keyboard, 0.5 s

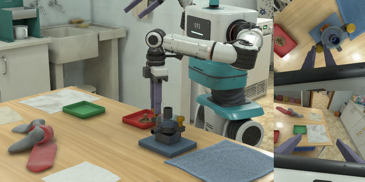R -18 274 2243, -75 54 -38, -50 -10 86, 128. L 65 538 1562, 0 100 0, 28 0 -96, 27. Base. Camera 668, 0 29 96, 100 1 0

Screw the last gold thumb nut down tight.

L> q2 z10
